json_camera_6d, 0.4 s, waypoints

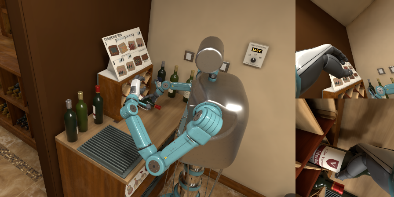R -34 30 1753, -91 36 -21, 10 67 74, 59, tips 15 11 126, 20 87 125, 4 82 125. L -24 -81 1256, 37 -20 91, 19 97 13, 29, tips 15 -25 125, 21 -69 126, 4 -69 125. Base. Camera 1053, 10 -85 -52
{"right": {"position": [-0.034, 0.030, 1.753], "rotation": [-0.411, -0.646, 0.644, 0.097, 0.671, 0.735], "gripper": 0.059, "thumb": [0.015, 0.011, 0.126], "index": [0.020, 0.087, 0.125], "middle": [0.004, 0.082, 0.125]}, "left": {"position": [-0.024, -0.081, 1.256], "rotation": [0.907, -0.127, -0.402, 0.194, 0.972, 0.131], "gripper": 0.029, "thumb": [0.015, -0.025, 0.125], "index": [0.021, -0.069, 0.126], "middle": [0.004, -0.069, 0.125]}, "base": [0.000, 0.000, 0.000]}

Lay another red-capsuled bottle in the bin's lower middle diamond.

{"right": {"position": [-0.071, 0.012, 1.770], "rotation": [-0.405, -0.660, 0.632, 0.088, 0.660, 0.746], "gripper": 0.044, "thumb": [0.013, 0.041, 0.122], "index": [0.020, 0.055, 0.120], "middle": [0.005, 0.065, 0.121]}, "left": {"position": [-0.024, -0.081, 1.255], "rotation": [0.907, -0.126, -0.402, 0.194, 0.972, 0.132], "gripper": 0.029, "thumb": [0.015, -0.025, 0.125], "index": [0.021, -0.069, 0.126], "middle": [0.004, -0.069, 0.125]}, "base": [0.000, 0.000, 0.000]}
